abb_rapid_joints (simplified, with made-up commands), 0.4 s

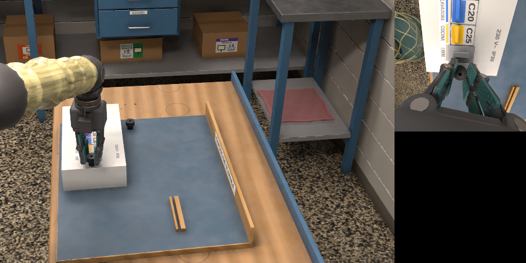R joints 133 44 43 119 -68 -65 -2, 640 -211 123, 0 0 -100, 86 -51 0, 22. Torso joints 605. Camera 259 -1454 1050, 40 73 -55, 89 -46 4
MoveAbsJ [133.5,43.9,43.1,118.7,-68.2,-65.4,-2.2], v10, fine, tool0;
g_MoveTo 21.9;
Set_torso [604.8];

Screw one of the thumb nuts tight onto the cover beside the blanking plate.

MoveAbsJ [138.1,39.9,36.5,118.7,-64.0,-60.7,44.9], v80, fine, tool0;
g_MoveTo 16.1;
